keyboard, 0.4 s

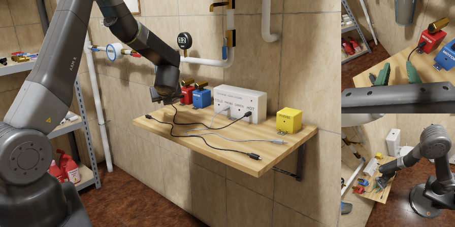R -55 374 1110, -10 57 82, 98 -7 17, 36. Base. Camera 445, -3 37 93, 100 8 0

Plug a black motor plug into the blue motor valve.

> a14 f3 s29 k1 q15 j1
